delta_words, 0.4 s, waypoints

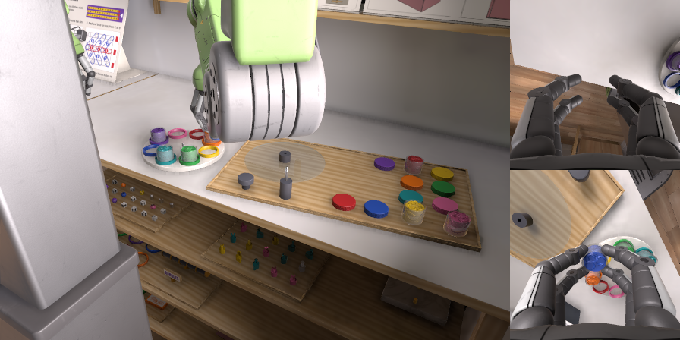R -85 376 821, 1 100 0, -93 1 -36, 18, tips 19 -17 145, 18 17 145, -18 17 145, -18 -17 145. L -463 342 950, 0 100 0, 96 0 -29, 40, tips 18 28 147, 18 -28 147, -18 -28 146, -18 28 147. Base. Camera 1277, 0 52 86, 100 -1 0

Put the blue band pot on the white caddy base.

R left 135 down 6 away 28 tipleft 1 close 15t500511496i500484494m500482493r500517493 L right 0 tipaway 0 open 1t500500500i500500500m500500500r500501500 B500500500
